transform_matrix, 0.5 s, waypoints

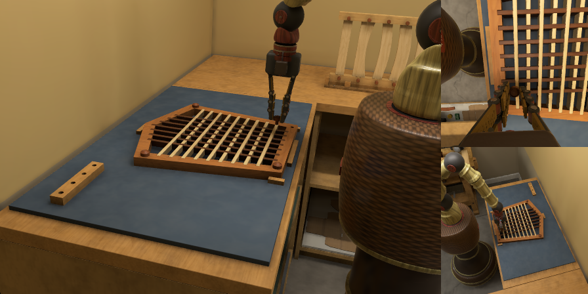R 407 -112 100, 0 1 -100, 100 7 0, 21. Base. Camera 181 1062 537, 29 -86 -42, -94 -34 4
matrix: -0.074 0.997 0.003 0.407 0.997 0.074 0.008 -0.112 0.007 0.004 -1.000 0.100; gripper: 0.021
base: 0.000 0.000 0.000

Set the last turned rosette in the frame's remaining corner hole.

matrix: -0.064 0.998 -0.002 0.369 0.998 0.064 -0.009 -0.170 -0.009 -0.003 -1.000 0.088; gripper: 0.000
